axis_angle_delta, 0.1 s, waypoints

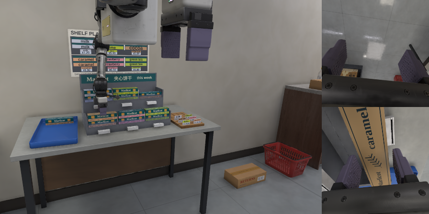R 69 -377 136, 0 0 -100, -4 100 0, 58. L 48 623 525, 0 0 -100, 0 -100 0, 94. Base. Camera 245 996 529, -37 -89 -25, -92 38 3

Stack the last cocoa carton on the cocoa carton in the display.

right position: 0.9 -0.4 1.2; rotation: 0.62 0.79 -0.02 0.2
left position: 0.0 0.0 -0.1
base: 0.0 0.0 0.0
